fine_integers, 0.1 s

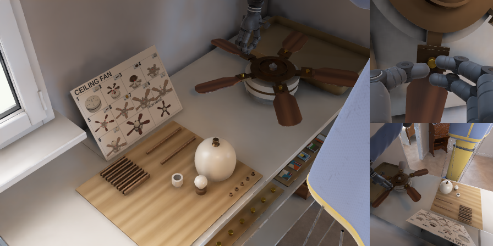R 1018 -382 934, -9 19 -98, -21 96 20, 4, tips 0 -15 159, 15 15 161, -15 8 158. Base. Camera -250 747 1996, 64 -39 -66, -55 -84 -3
101828,-38181,93415,3422,-30430,-3017,370,0,-1478,15907,1517,1532,16087,-1517,754,15813,0,0,0

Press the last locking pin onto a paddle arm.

102035,-38088,93454,3422,-30432,-2999,0,0,-1008,15648,1517,736,15690,-1517,805,15851,0,-3,-3
